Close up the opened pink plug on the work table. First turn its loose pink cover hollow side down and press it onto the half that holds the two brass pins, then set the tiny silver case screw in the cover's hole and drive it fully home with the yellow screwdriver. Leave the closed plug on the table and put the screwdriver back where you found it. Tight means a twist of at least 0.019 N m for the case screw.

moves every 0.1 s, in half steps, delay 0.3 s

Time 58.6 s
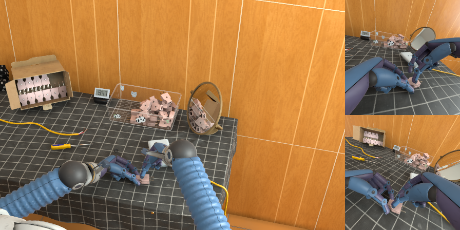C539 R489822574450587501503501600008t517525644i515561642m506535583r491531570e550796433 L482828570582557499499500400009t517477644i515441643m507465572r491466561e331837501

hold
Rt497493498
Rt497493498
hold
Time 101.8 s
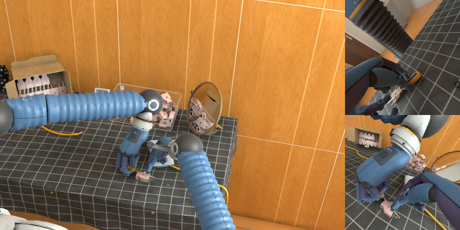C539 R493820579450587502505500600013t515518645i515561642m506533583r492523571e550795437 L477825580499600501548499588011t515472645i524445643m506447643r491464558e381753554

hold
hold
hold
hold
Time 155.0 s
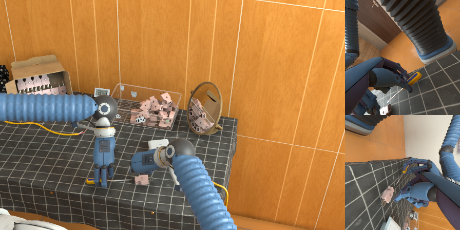C539 R489819571493579561401500489000t517541643i515552643m506535575r491533564e555789430 L456823563499600500490500600010t514472645i525445643m506447642r491464558e339757566

Ri500496499
Li496515493
Rt499498499m499500498
hold
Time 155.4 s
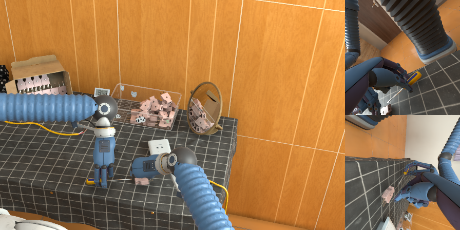C539 R489820570490573568401500486000t517541643i515552643m506535575r491533564e555790426 L456823563499600500490500600010t514472645i525445643m506447642r491464558e339757566

hold
Ri501496499m500500499r500500501
Rm499500500
Rt499497499
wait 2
Ri501496498
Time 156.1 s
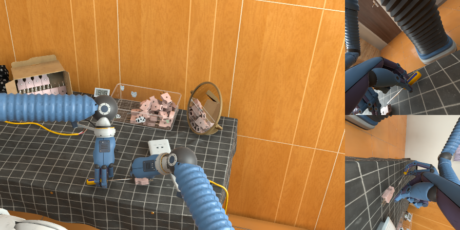C539 R489820570490573568401500486000t517541643i516552643m505535575r491533564e555790426 L456823563499600500491500600010t514472645i524445643m506447642r491464558e339757566

hold
Rm499500499
R498498499501502498500
R496504498501506494500r500500499
R495508496501510489500i501496499m499500499
R495510496501512487500
R495512496501512487500t499497498e503496499
R495506497502508492500m500500499
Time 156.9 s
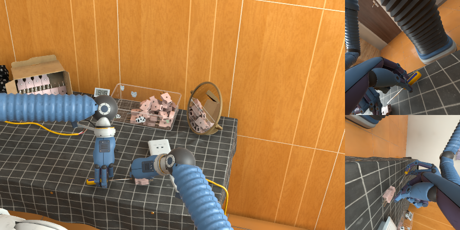C539 R489821570494573568401503489000t517541643i516552643m504535574r491533564e555790426 L456823563499600500490500600010t514472645i524445643m506447642r491464558e339757566

Ri500497498
hold
Ri500497499
hold
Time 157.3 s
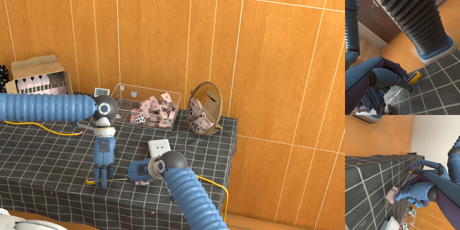C539 R489823570504572569401510496000t518541643i517552643m504535573r491533563e556789425 L456823563499600500490500600010t514472645i524445643m506447642r491464558e339757566

Rt498495498
Ri500497499m499500500 Lt505474497i497516493
Rt499495498
Rt499494498
Ri500498499
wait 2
Ri500498500
Rm499500500
hold
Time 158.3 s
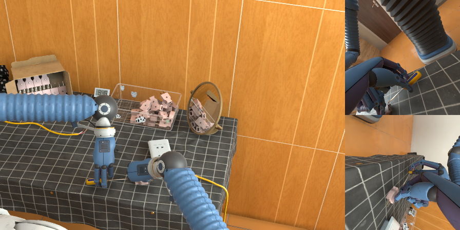C539 R489823570504572569401510496000t518542642i517553643m503535573r491533563e556789425 L456823563499600500490500600011t515472645i525445643m506448642r491464558e339757566

R498500499
hold
Rm499500500
hold
Ri501498500
Rm499500500
Rm498500500
hold
Ri500499499
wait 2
Ri501498500
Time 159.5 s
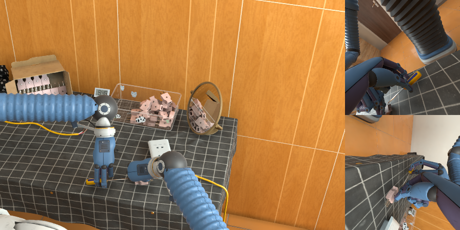C539 R489823570504572569401510496000t518542642i518553643m501535573r491533563e556789425 L456823563499600500490500600011t515472645i525445643m506448642r491464558e339757566

R499500497m498500500
R500500496
R500500491
R499500488t498495497
R500500487
R500500487 Lt503473497m499510496
R500502487i500497499
R501502489
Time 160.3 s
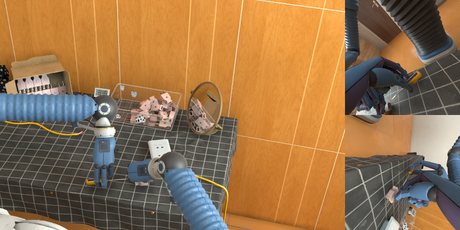C539 R489823569504572569401510496000t518543642i518554644m501535573r490533563e556788424 L456823563499600500490500600011t515472645i525445643m506448642r491464558e339757566

Rm498500500
hold
Ri500496499
hold
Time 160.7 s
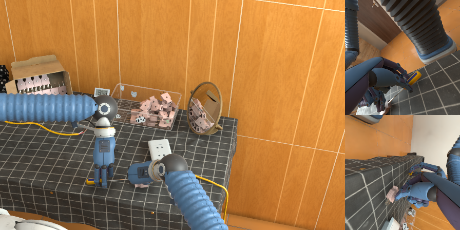C539 R489823567504572569401510496000t518545642i518556644m501535573r490533563e557787422 L456823563499600500490500600011t515472645i525445643m506448643r491464558e339757566

Rr500499500
Rm499500500
hold
hold
R497496496
R497490496i500496499m500501500
hold
Rt498489498i499495499r499500500
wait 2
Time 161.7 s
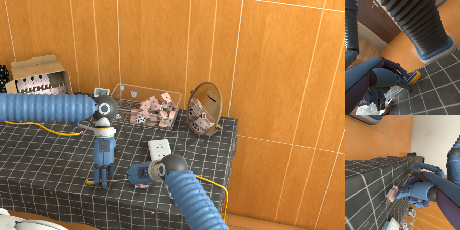C539 R489822566504572569401510496000t518546642i518557644m500534573r490533564e557787422 L456823563499600500490500600011t515472645i525445643m506448643r491464558e339757566

R499482502t498488498i501496499m498500501
R498470504t498481499i501501500m498500502r500500502
R497470507490500498500t497474499i500507500m498499505r500499504
R493482510478498499500t497472499i499509500m499499506r500499504
R491490514470498499500t497478499m499500504r501499503
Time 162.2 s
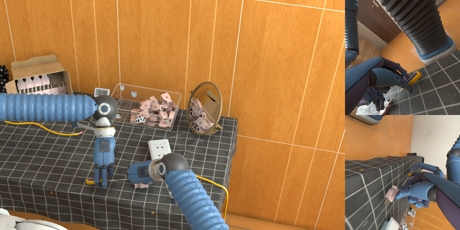C539 R489821566504573569401510495000t518546642i518557645m500535572r488533563e557786423 L456823563499600500490500600011t515472645i525445643m506448643r491464558e339757566

R493496514465498499500t498485499m499500503r500500502 L498498499
R492496516463498498500t498490499r500500502
R492496516463498498500t499493499m500500502
R491496515463498498500t499495499r500499501
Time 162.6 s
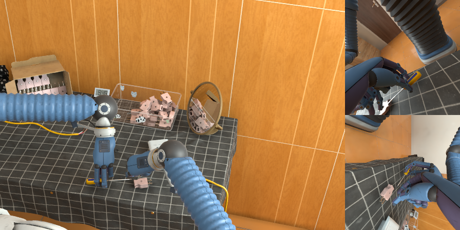C539 R488818568504581559401510493005t517530644i518566645m499534577r488532568e557786431 L456823563499600500490500600011t515472645i525445643m506448643r491464558e339757566

R492498516463498498500t499497499i499499500
R492500518466498497500
R492500518466498497500
R492500518463498498500t499497500
